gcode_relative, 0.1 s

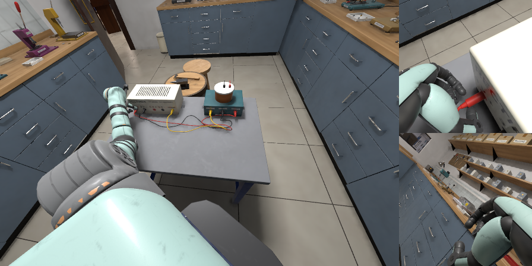R 488 -359 193, 61 8 -79, 79 -7 61, 14, tips 14 21 91, 14 58 92, 6 36 62. L 300 785 49, 55 -7 -83, 50 -78 39, 13, tips 14 -21 91, 14 -58 92, 5 -36 62. Base. Head 40 47. Camera 123 53 589, 42 44 -80, 64 -77 -9

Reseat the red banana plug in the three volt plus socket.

T1 G91 G1 X0.0 Y0.0 Z0.0 A0.0 B0.0 C0.0 S14.1
T2 G91 G1 X-2.8 Y-1.3 Z4.0
